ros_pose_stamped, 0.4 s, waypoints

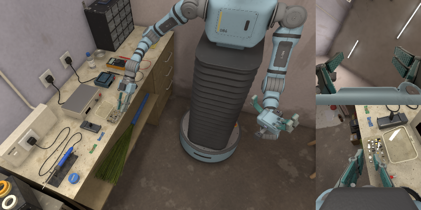R 440 -471 50, 69 -9 -72, -20 -98 -8, 27. L 484 182 366, 26 -26 93, 53 85 9, 120. Camera 988 16 902, -57 -28 -77, -36 93 -6
right_pose: {position: {x: 0.4396, y: -0.4710, z: 0.0500}, orientation: {x: 0.921, y: -0.109, z: 0.374, w: 0.003}}
right_gripper: {position: 0.0270}
left_pose: {position: {x: 0.4845, y: 0.1824, z: 0.3659}, orientation: {x: 0.092, y: 0.165, z: -0.262, w: 0.946}}
left_gripper: {position: 0.1200}

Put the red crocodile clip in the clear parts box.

right_pose: {position: {x: 0.4181, y: -0.4880, z: 0.0610}, orientation: {x: 0.917, y: -0.301, z: 0.262, w: 0.003}}
right_gripper: {position: 0.0350}
left_pose: {position: {x: 0.4847, y: 0.1826, z: 0.3657}, orientation: {x: 0.092, y: 0.166, z: -0.262, w: 0.946}}
